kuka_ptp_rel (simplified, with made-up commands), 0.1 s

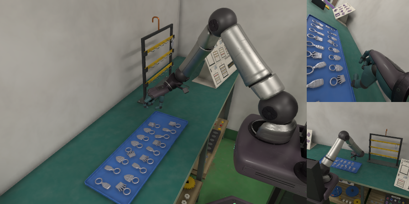R joints 23 49 -5 96 -98 -59 38, 583 -67 882, 26 24 -93, 56 75 35, 23, tips 17 20 107, 17 73 108, 6 43 75, -10 40 66, -21 39 60. Torso joints 675. Base. Camera 148 719 1496, 40 -74 -54, -89 -46 -1

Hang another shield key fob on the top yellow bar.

PTP_REL {A1 -3.38, A2 0.73, A3 -0.43, A4 -1.23, A5 -3.63, A6 0.96, A7 -0.44}
GRIP(23.1)
